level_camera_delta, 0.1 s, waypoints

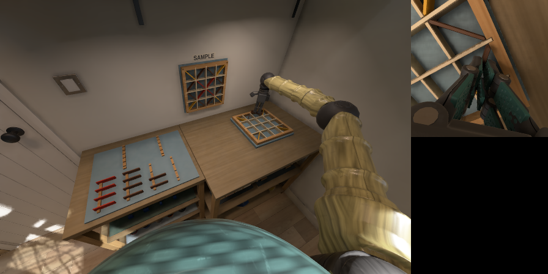R 393 586 881, -1 100 -1, 37 1 93, 5. Base. Camera 1462, 0 70 71, 100 0 0

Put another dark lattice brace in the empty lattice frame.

R499503500500500500495 B500500500
